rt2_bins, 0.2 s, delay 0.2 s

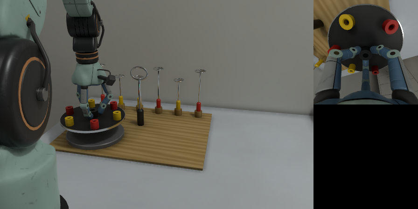R 436 111 87, 2 1 -100, -57 82 0, 25, tips 0 -21 145, 18 10 145, -18 10 145. Base. Camera -269 -256 423, 90 22 -38, 24 -97 -1

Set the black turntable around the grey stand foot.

0 129 128 117 128 128 128 237 128 128 128 128 128 128 128 128 128 128 128 128
